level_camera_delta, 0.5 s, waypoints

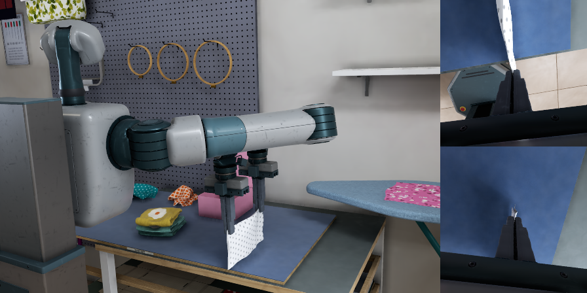R 117 510 1432, 2 100 -1, 86 -2 -51, 2. L 7 509 1248, 2 100 -1, 86 -3 -51, 2. Base. Camera 657, -1 20 98, 100 4 0

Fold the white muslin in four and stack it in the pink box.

R469527519494500490498 L470528517493500489498 B500500500
